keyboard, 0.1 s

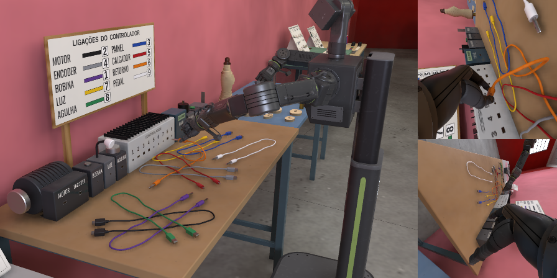R 259 482 2165, -55 82 18, -31 0 -95, 61, tips 13 -11 103, 13 89 104, 5 37 63, -9 34 56, -18 33 50. L -88 562 1601, -71 70 5, -6 1 -100, 2, tips 9 -29 104, 14 -48 106, 5 -37 53, -9 -36 47, -18 -35 43. Base. Camera 652, 1 33 94, 100 -2 0

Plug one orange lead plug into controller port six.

R> x1 L> d6 r1 w13 e3 x2
